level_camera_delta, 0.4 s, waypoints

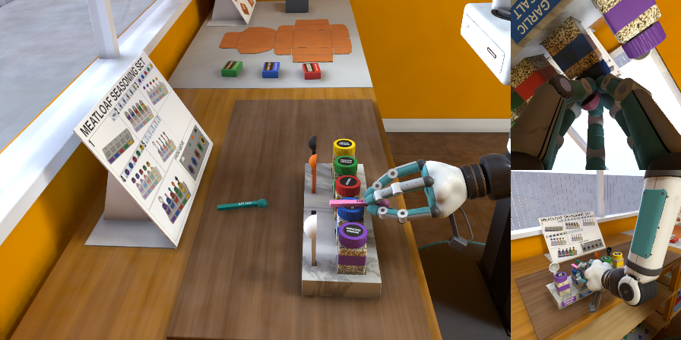R 189 530 728, -96 26 7, -26 -97 3, 7, tips 0 -13 147, 12 -5 149, 6 9 148, -7 9 149, -12 -4 149. Base. Camera 660, -2 53 85, 100 4 0

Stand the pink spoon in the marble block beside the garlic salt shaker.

R492474508483493475493t500502499i489506494m493492494r508491494l511505494 B500500500
